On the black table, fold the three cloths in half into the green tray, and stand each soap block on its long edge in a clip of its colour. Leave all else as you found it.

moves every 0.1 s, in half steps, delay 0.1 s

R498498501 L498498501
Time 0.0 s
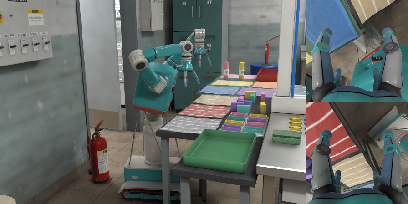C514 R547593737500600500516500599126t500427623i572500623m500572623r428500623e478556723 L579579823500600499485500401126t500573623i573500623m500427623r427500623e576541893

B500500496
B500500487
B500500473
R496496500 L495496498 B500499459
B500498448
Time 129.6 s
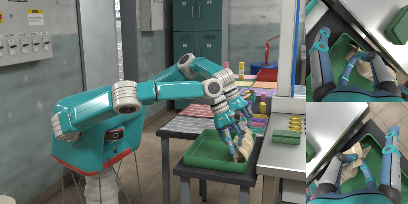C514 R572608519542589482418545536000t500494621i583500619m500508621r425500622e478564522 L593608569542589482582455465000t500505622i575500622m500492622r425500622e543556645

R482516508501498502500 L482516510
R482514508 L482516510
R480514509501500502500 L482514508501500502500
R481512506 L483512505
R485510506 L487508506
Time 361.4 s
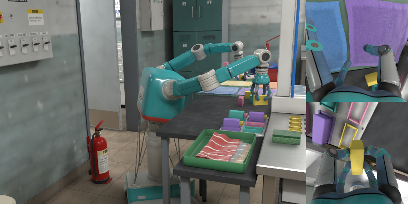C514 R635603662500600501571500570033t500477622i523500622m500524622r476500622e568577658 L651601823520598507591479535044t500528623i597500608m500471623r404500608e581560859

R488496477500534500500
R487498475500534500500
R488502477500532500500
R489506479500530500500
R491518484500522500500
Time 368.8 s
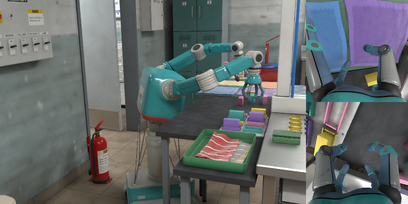C514 R630606681500600500560501580060t500463623i537500623m500537624r463500623e566576657 L651601823520598507591479535044t500528623i597500608m500471623r404500608e581560859

R497498554500468500500
R496498552500468500500
R495498553500468500500
R495498553500468500500
R496498552500468500500
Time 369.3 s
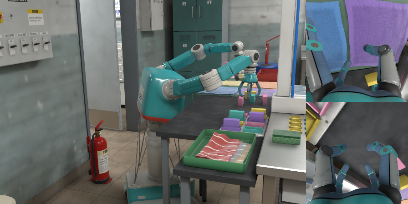C514 R630606695500600500533500594060t500463623i537500623m500537624r463500623e572577660 L651601823520598507591479535044t500528623i597500608m500471623r404500608e581560859

R497498554500468500500e522496516
R497498554502468499500
R496496552502468499500
R496498552500468500500
R496498552500468500500
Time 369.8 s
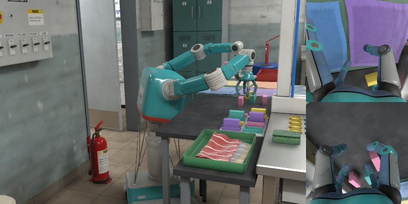C514 R630606710500600500504500600060t500463623i537500623m500537624r463500623e578576665 L651601823520598507591479535044t500528623i597500608m500471623r404500608e581560859

R497498554500468500500
R496496552500468500500
R496496550500470500500
R496498545500474500500
R496498537500478500500e518496521
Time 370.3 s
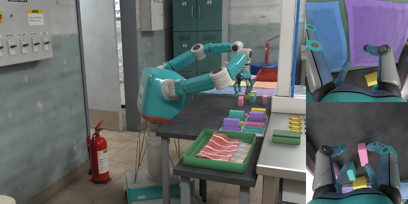C514 R629606724500600500474500597060t500463623i537500623m500537624r463500623e586577671 L651601823520598507591479535044t500528623i597500608m500471623r404500608e581560859

R498498529502482499500e511492515
R498496520502488499500e505488511
R499496512500492500500e501488506
hold
R498498501
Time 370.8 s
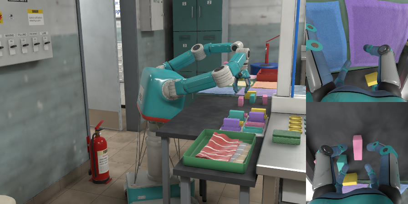C514 R629606731500600500460500592060t500463623i537500623m500537624r463500623e589575675 L651601823520598507591479535044t500528623i597500608m500471623r404500608e581560859

hold
hold
R498508501
R499520503
R499532503
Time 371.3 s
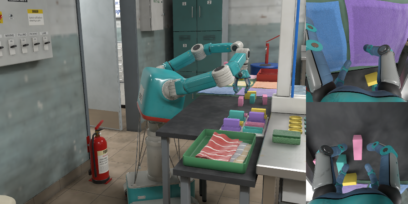C514 R629607731500600500460500591060t500463623i537500623m500537624r463500623e589575675 L651601823520598507591479535044t500528623i597500608m500471623r404500608e581560859

R499536503500498500500
R498534501
R498528501
R498524501
R498518501
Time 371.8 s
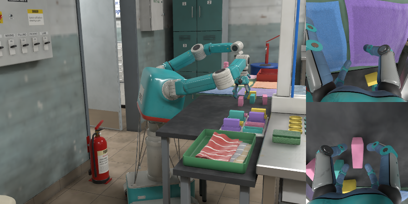C514 R629616732500600500459500591060t500463623i537500623m500537624r463500623e589578674 L651601823520598507591479535044t500528623i597500608m500471623r404500608e581560859

R498512501
R497506499
R499502498
hold
hold
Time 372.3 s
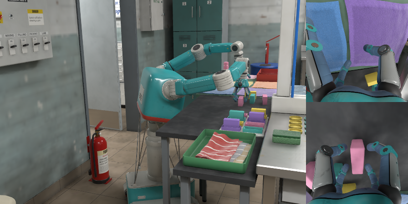C514 R629620732500600500459500591060t500463623i537500623m500537624r463500623e589580673 L651601823520598507591479535044t500528623i597500608m500471623r404500608e581560859

hold
Rt500505500i495500501m500494500r504500501
hold
Rt500505500i495500500m500494500r505500500
Rt500505500i494500500m500494500r506500500
Rt500505500i494500500m500494500r506500500
Rt500505500i494500500m500494500r505500500
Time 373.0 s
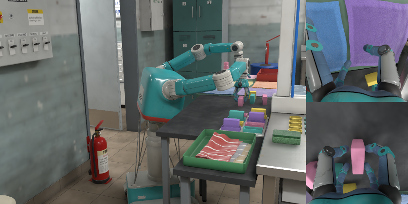C514 R629620732500600500459500591048t500469623i532500623m500531624r468500623e589580673 L651601823520598507591479535044t500528623i597500608m500471623r404500608e581560859

Rt500505500i494500500m500499500r506500500
Rt500505500i494500500r506500500
Rt500501500i499500500r506500500
Ri499500499m500501499r506500499
Rt500508497i487500495m500488496r510500496
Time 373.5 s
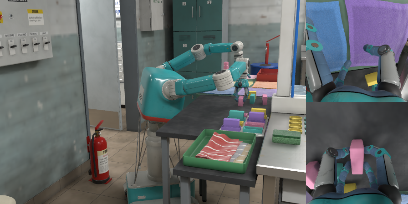C514 R629620732500600500459500591041t500474624i526500624m500529624r475500624e589580673 L651601823520598507591479535044t500528623i597500608m500471623r404500608e581560859

Rt500521490i469500484m500470485r526500486
Rt500531481i457500469m500457471r539500471
Rt500532479i456500465m500457468r541500467
hold
hold
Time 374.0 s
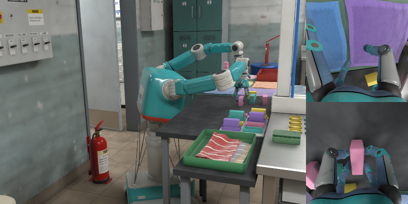C514 R629620732500600500459500591034t500478622i524500623m500525622r478500622e589580673 L651601823520598507591479535044t500528623i597500608m500471623r404500608e581560859

R498488501
R498476501
R498462501
R497450499
R497442499
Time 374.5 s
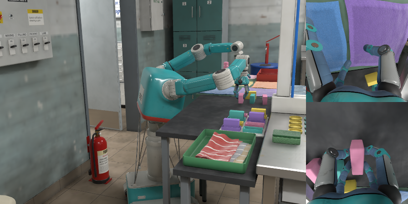C514 R629615732500600500459500591034t500478622i524500623m500525622r478500622e589578674 L651601823520598507591479535044t500528623i597500608m500471623r404500608e581560859

R498444496500502500500
R497456479500510500500
R495470459500518500500
R491480440500524500500
R491486430500528500500
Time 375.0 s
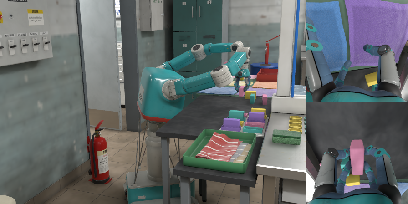C514 R629604726500600500467500595034t500478622i524500623m500525622r478500622e587574673 L651601823520598507591479535044t500528623i597500608m500471623r404500608e581560859

R491490423500532500500
R491492423500532500500
R491494423500532500500
R491496423499532498500
R490496422497532499500
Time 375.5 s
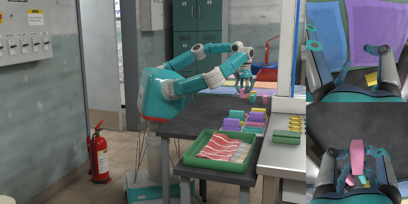C514 R626602705500600501496499600034t500478622i524500623m500525622r478500622e575575663 L651601823520598507591479535044t500528623i597500608m500471623r404500608e581560859

R490496422498532501500
R491498423500534500500
R491498423500534500500
R491496423500532500500
R491496423500532500500
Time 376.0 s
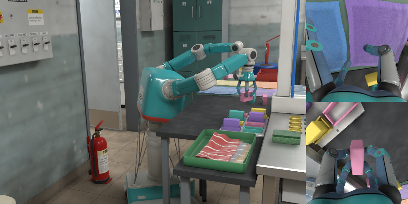C514 R624602684500600500527500596034t500478622i524500623m500525622r478500622e563575656 L651601823520598507591479535044t500528623i597500608m500471623r404500608e581560859

R490496422500532500500m501458468
R490496422497532499500m501458468
R491496423497532499500m501458468
R491496423500532500500m501458468
R492496421500534500500m501458468
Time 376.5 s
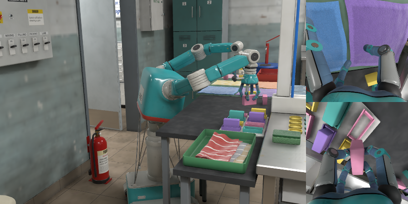C514 R621602663500600500555500584034t500478622i524500623m500525622r478500622e555575653 L651601823520598507591479535044t500528623i597500608m500471623r404500608e581560859

R492496421500532500500m502458468
R491496423500532500500t500530481m502458468
R491496423497532499500m502458468
R491498423497532499500m502458468
R490498422500532500500m502458468
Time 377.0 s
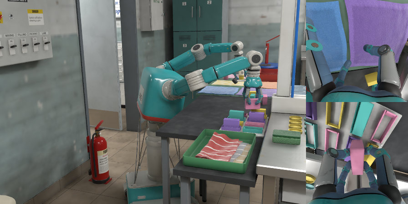C514 R619602642500600500578500563034t500478622i524500623m500525622r478500622e552575653 L651601823520598507591479535044t500528623i597500608m500471623r404500608e581560859

R491500425500532500500m502458468
R493500429499530498500m502458468
R493502440497524499500m502458468
R493504455498518501500m502458468
R495516474500512500500m502458468
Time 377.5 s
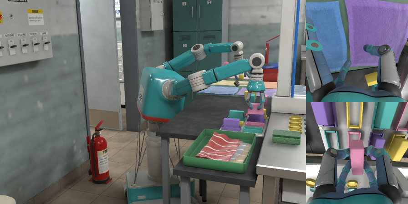C514 R617604624500600500591500541034t500478622i524500623m500525622r478500622e556576653 L651601823520598507591479535044t500528623i597500608m500471623r404500608e581560859

R496528486m502458468
R496530495500502500500m502458468
R498524501m502458468
R499516503m502458469
R498510501m502458469
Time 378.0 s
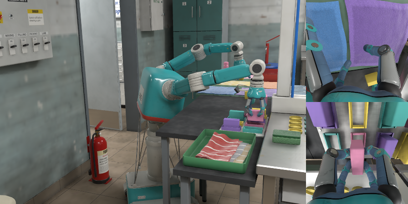C514 R616611621499600500593501537034t500478622i524500623m500525622r478500622e555577653 L651601823520598507591479535044t500528623i597500608m500471623r404500608e581560859

Ri457500465m502458469
Rm502458468
Rm502458468
Rm502458468
Rm502458468
R498498501m502458468
R498500501m503458468
R498504501m503458468
R499506503m503458468
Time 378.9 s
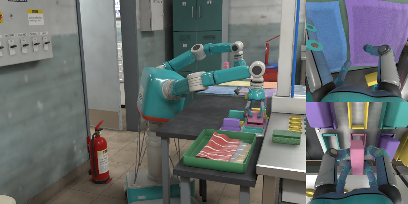C514 R616612621500600500593500537034t500478622i524500623m500525622r478500622e554577652 L651601823520598507591479535044t500528623i597500608m500471623r404500608e581560859

R497508503m503458468
R497508503m503458468
R498508501m503458468
R500508500m503458468
R500510500m503458468
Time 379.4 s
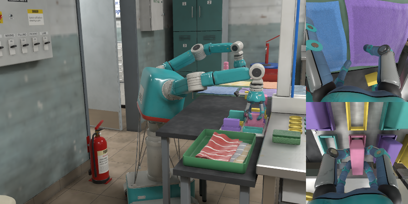C514 R616615622499600500593501537034t500478622i524500623m500525622r478500622e553577652 L651601823520598507591479535044t500528623i597500608m500471623r404500608e581560859

R500512500m503458468
R502516499m503458468
R499514498i457500464m503458468
R500512500m503458468
R500512500m503458468
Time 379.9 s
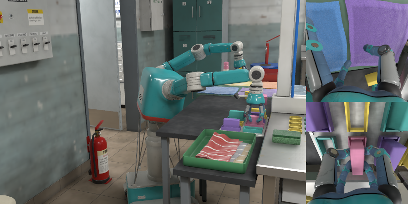C514 R616618622500600500593500537034t500478622i524500623m500525622r478500622e552577652 L651601823520598507591479535044t500528623i597500608m500471623r404500608e581560859

R502512499m503458468
R502514499m503458468
Rm503458468
Rm503458468
Rm503458468r540500468
Rm503458468
Rm503458468
R502512499m503458468
R502510499m503458468
R502508499m503458468
R502504499m503458468
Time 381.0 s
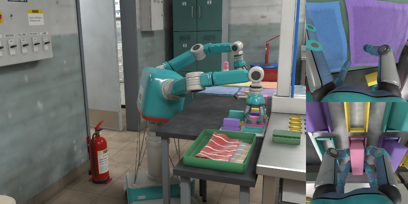C514 R616618622500600500593500536034t500478622i524500623m500525622r478500622e551577652 L651601823520598507591479535044t500528623i597500608m500471623r404500608e581560859

R502500499m503458468
R502498499m503458468
Rm503458468
R500496500m503458468
Rm503458468
Rm503458468
Rm503458468
Rm503458468
Rt500523487i464500476m502465479r533500479
Rt500508497i486500494m501487495r513500495
Rt500499500i501500500m500501500r499500500
Rt500498500i502500500m500502500r498500500
Rt500497500i503500500m500503500r497500500
Rt500497500i503500500m500504500r496500500
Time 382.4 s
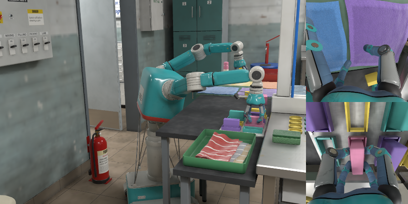C514 R616618622500600500593500537038t500475623i526500623m500527623r476500623e552577652 L651601823520598507591479535044t500528623i597500608m500471623r404500608e581560859

Rt500489500i511500500m500511500r487500500
Rt500487500i511500500m500511500r485500500
Rt500491500i508500500m500506500r490500500
Rt500497500i503500500r497500500
Rm500499500
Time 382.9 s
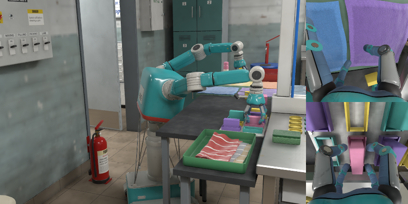C514 R616618622500600500593500537062t500463623i537500623m500538623r463500623e552577652 L651601823520598507591479535044t500528623i597500608m500471623r404500608e581560859

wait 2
R499488498
R499478498
R498462501
R499452503
R504456518500494500500
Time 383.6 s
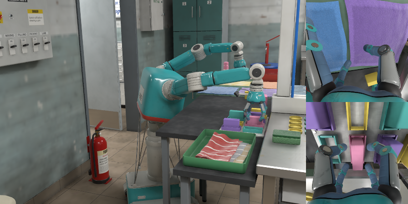C514 R616614622500600500593500537061t500463623i537500623m500537623r463500623e553577652 L651601823520598507591479535044t500528623i597500608m500471623r404500608e581560859

R509466535500486500500
R512478552500480500500
R514486562500478500500
R517492573500474500500
R522494584500470500500
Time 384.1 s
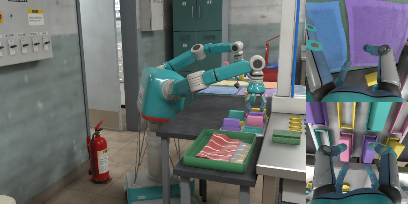C514 R619606632500600500587500549061t500463623i537500623m500537623r463500623e554576653 L651601823520598507591479535044t500528623i597500608m500471623r404500608e581560859

R521494589502466499500
R521496589502466499500
R521498589502466499500
R521498589500468500500
R521496589500468500500
